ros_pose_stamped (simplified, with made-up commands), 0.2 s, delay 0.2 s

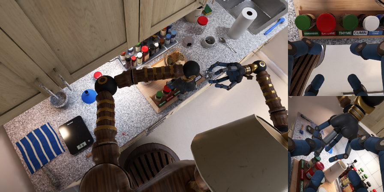R 477 -420 340, 0 100 0, 100 0 -3, 80, tips 0 -50 179, 50 0 179, 0 50 179, -50 0 179. L 489 -232 251, 5 -4 -100, 92 -39 6, 80, tips 0 50 179, 49 0 178, 0 -50 179, -50 0 179. Base. Camera 131 127 1333, 32 -12 -94, -25 -97 3
right_pose: {position: {x: 0.4770, y: -0.4198, z: 0.3401}, orientation: {x: -0.509, y: -0.492, z: -0.493, w: 0.506}}
right_gripper: {position: 0.0800}
right_thumb: {thumb_x: 0.0000, thumb_y: -0.0497, thumb_z: 0.1790}
right_index: {index_x: 0.0498, index_y: 0.0004, index_z: 0.1788}
right_middle: {middle_x: -0.0003, middle_y: 0.0499, middle_z: 0.1791}
right_ring: {ring_x: -0.0500, ring_y: 0.0001, ring_z: 0.1792}
left_pose: {position: {x: 0.4888, y: -0.2325, z: 0.2513}, orientation: {x: 0.835, y: 0.549, z: 0.009, w: 0.031}}
left_gripper: {position: 0.0799}
left_thumb: {thumb_x: 0.0000, thumb_y: 0.0498, thumb_z: 0.1790}
left_index: {index_x: 0.0493, index_y: -0.0001, index_z: 0.1784}
left_middle: {middle_x: -0.0002, middle_y: -0.0497, middle_z: 0.1786}
left_ring: {ring_x: -0.0495, ring_y: -0.0002, ring_z: 0.1788}
base: {forward: 0.0000, left: 0.0000, turn_left: 0.000}

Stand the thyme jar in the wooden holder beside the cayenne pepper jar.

finished: true
